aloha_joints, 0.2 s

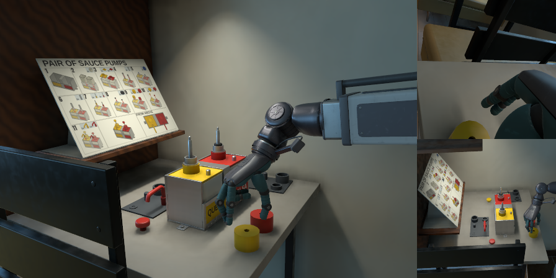R joints 15 83 20 38 -70 -58, 585 -17 71, -12 16 -98, 79 61 0, 66, tips 15 7 122, 24 88 123, 6 88 123, -8 31 79, -18 32 70. Torso joints 705. Base. Camera 385 603 388, 40 -89 -22, -91 -41 -3
[0.261, 1.448, 0.020, 0.657, -1.225, -1.008, 0.71, 0.015, 0.007, 0.122, 0.024, 0.088, 0.123, 0.006, 0.088, 0.123, -0.008, 0.031, 0.079, -0.018, 0.032, 0.070, 0.705, 0.000, 0.000, 0.000]

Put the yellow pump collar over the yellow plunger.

[0.262, 1.431, 0.021, 0.660, -1.212, -1.019, 0.71, 0.015, 0.006, 0.122, 0.024, 0.088, 0.123, 0.006, 0.088, 0.123, -0.008, 0.031, 0.078, -0.017, 0.033, 0.070, 0.705, 0.000, 0.000, 0.000]
